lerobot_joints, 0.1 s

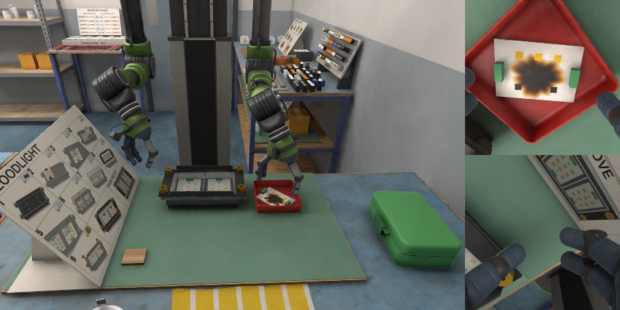R joints 0 -15 116 34 -80 122, 401 -161 878, -1 0 -100, -52 -85 1, 29, tips 0 -23 145, 12 23 147, -12 23 147. L joints -5 -6 102 -31 -70 -127, 470 245 838, -2 1 -100, 71 70 -1, 103, tips 0 56 145, 12 -64 146, -12 -64 146. Torso joints 702. Base. Camera 1183 70 1347, -87 4 -50, 5 100 1
{"right_j1.pos": 0.0, "right_j2.pos": -14.8, "right_j3.pos": 116.1, "right_j4.pos": 33.6, "right_j5.pos": -80.0, "right_j6.pos": 121.9, "right_grip.pos": 23, "right_thumb_x.pos": 0.0, "right_thumb_y.pos": -23.2, "right_thumb_z.pos": 145.2, "right_index_x.pos": 11.5, "right_index_y.pos": 22.9, "right_index_z.pos": 146.8, "right_middle_x.pos": -11.5, "right_middle_y.pos": 22.6, "right_middle_z.pos": 146.6, "left_j1.pos": -4.5, "left_j2.pos": -6.1, "left_j3.pos": 101.5, "left_j4.pos": -31.4, "left_j5.pos": -70.5, "left_j6.pos": -127.2, "left_grip.pos": 81, "left_thumb_x.pos": 0.0, "left_thumb_y.pos": 55.8, "left_thumb_z.pos": 145.4, "left_index_x.pos": 11.5, "left_index_y.pos": -64.1, "left_index_z.pos": 146.3, "left_middle_x.pos": -11.5, "left_middle_y.pos": -64.0, "left_middle_z.pos": 146.4, "t1.pos": 701.8, "forward.pos": 0.0, "left.pos": 0.0, "turn_left.pos": 0.0}

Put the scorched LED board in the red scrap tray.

{"right_j1.pos": 0.0, "right_j2.pos": -14.8, "right_j3.pos": 116.2, "right_j4.pos": 33.6, "right_j5.pos": -79.9, "right_j6.pos": 121.9, "right_grip.pos": 27, "right_thumb_x.pos": 0.0, "right_thumb_y.pos": -28.2, "right_thumb_z.pos": 145.2, "right_index_x.pos": 11.5, "right_index_y.pos": 26.9, "right_index_z.pos": 146.8, "right_middle_x.pos": -11.5, "right_middle_y.pos": 26.6, "right_middle_z.pos": 146.6, "left_j1.pos": -5.7, "left_j2.pos": -7.0, "left_j3.pos": 103.7, "left_j4.pos": -31.6, "left_j5.pos": -72.0, "left_j6.pos": -126.8, "left_grip.pos": 85, "left_thumb_x.pos": 0.0, "left_thumb_y.pos": 63.8, "left_thumb_z.pos": 145.4, "left_index_x.pos": 11.5, "left_index_y.pos": -63.1, "left_index_z.pos": 146.3, "left_middle_x.pos": -11.5, "left_middle_y.pos": -63.0, "left_middle_z.pos": 146.4, "t1.pos": 701.9, "forward.pos": 0.0, "left.pos": 0.0, "turn_left.pos": 0.0}
